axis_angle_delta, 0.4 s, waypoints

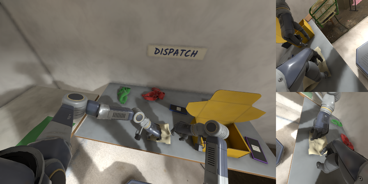R 422 -175 68, 0 0 -100, 50 86 0, 17, tips 15 25 124, 15 69 125, 7 44 74, -10 40 66, -21 39 59. L 409 -37 16, 0 0 -100, 4 100 0, 25, tips 15 -19 124, 15 -74 125, 7 -44 74, -10 -40 66, -21 -39 60. Base. Head 10 42. Camera 115 14 682, 73 13 -67, 17 -98 0

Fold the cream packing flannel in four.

right position: 0.0 0.0 0.0; gripper: 1.7; thumb: 0.0 0.0 0.0; index: 0.0 0.0 0.0; middle: 0.0 0.0 0.0; ring: 0.0 0.0 0.1; little: 0.0 0.0 0.0
left position: 0.0 0.1 -0.4; rotation: 0.99 0.14 -0.06 0.4; gripper: 1.7; thumb: 0.0 -0.7 0.0; index: 0.0 0.4 0.0; middle: 0.0 0.0 0.0; ring: 0.0 0.0 0.0; little: 0.0 0.0 0.0
base: 0.0 0.0 0.0
